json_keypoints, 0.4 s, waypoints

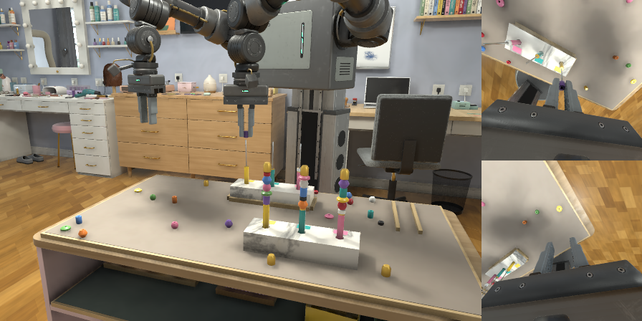R 543 -152 214, 0 0 -100, 0 -100 0, 32. L 416 97 191, 0 0 -100, 60 -80 0, 11. Base. Camera 1111 703 355, -72 -65 -25, -67 74 0
{"right": {"points": [543.0, -152.2, 334.4, 542.8, -126.6, 214.4, 543.0, -178.2, 214.5]}, "left": {"points": [415.9, 97.0, 311.2, 424.9, 84.8, 191.1, 406.1, 110.1, 191.3]}, "base": [0.0, 0.0, 0.000]}

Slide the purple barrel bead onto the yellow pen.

{"right": {"points": [543.0, -152.0, 334.4, 542.9, -126.4, 214.4, 543.0, -178.0, 214.5]}, "left": {"points": [416.1, 98.3, 285.2, 424.6, 87.1, 165.2, 407.5, 110.1, 165.3]}}
